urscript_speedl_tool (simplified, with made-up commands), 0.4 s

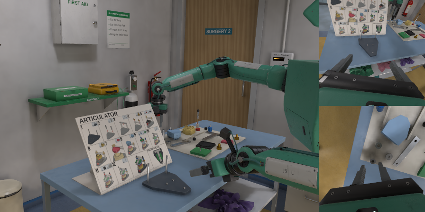R -4 433 1543, 0 100 0, 98 0 -19, 38. L 168 385 850, -42 50 76, 88 1 48, 110. Base. Camera 540, 1 21 98, 100 -3 0

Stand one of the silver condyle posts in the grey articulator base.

right: speedl(in_tool([0.001, 0.006, 0.023, 0.00, 0.00, 0.00]), a=5)
right: rq_move(167)
left: speedl(in_tool([0.000, 0.000, 0.000, 0.00, 0.00, 0.00]), a=5)
left: rq_move(0)
set_base([0.000, 0.000, 0.000])
